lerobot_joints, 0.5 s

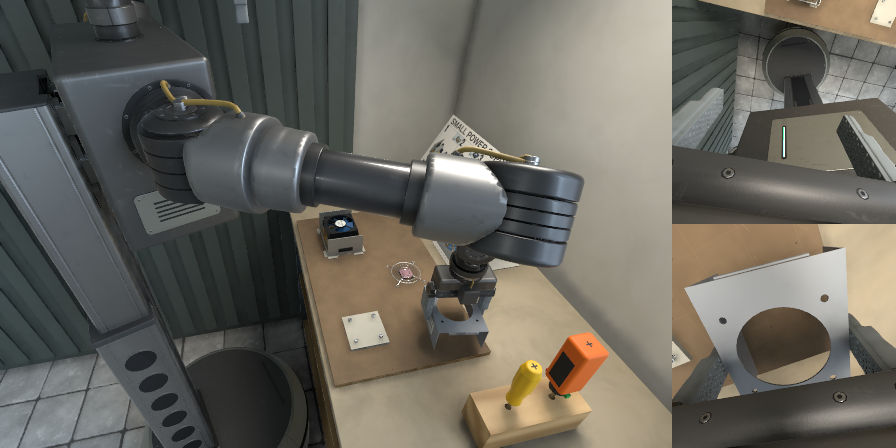R joints 90 52 -121 98 -60 -4 -105, 481 -413 73, 0 0 -100, 87 -50 0, 101. L joints 168 14 -106 115 -46 69 -170, 271 58 592, 0 0 -100, -35 -94 0, 110. Torso joints 827. Base. Camera 1 -700 703, 42 66 -62, 85 -53 1
{"right_j1.pos": 90.3, "right_j2.pos": 51.5, "right_j3.pos": -120.7, "right_j4.pos": 97.7, "right_j5.pos": -59.9, "right_j6.pos": -3.9, "right_j7.pos": -105.1, "right_grip.pos": 92, "left_j1.pos": 168.5, "left_j2.pos": 13.8, "left_j3.pos": -105.6, "left_j4.pos": 115.2, "left_j5.pos": -45.7, "left_j6.pos": 69.3, "left_j7.pos": -170.0, "left_grip.pos": 100, "t1.pos": 827.0, "forward.pos": 0.0, "left.pos": 0.0, "turn_left.pos": 0.0}

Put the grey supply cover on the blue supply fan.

{"right_j1.pos": 93.3, "right_j2.pos": 42.7, "right_j3.pos": -118.1, "right_j4.pos": 108.2, "right_j5.pos": -64.9, "right_j6.pos": -5.6, "right_j7.pos": -86.5, "right_grip.pos": 84, "left_j1.pos": 168.6, "left_j2.pos": 13.8, "left_j3.pos": -105.5, "left_j4.pos": 115.2, "left_j5.pos": -45.7, "left_j6.pos": 69.4, "left_j7.pos": -170.0, "left_grip.pos": 100, "t1.pos": 826.4, "forward.pos": 0.0, "left.pos": 0.0, "turn_left.pos": 0.0}
